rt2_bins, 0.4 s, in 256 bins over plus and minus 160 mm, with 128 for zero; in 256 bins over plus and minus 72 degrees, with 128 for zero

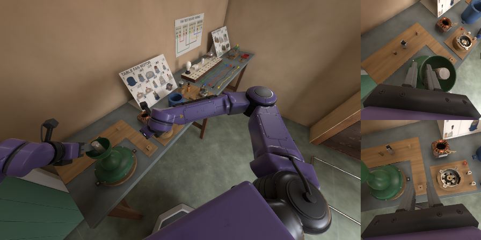R 493 -30 967, 52 26 -82, 46 -89 0, 30. L 498 215 990, 52 -26 -81, -43 -90 1, 22. Base. Camera 122 -32 1432, 60 -27 -75, -41 -91 0

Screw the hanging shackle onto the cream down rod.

0 128 128 128 128 128 128 173 130 128 146 128 128 128 196 128 128 128
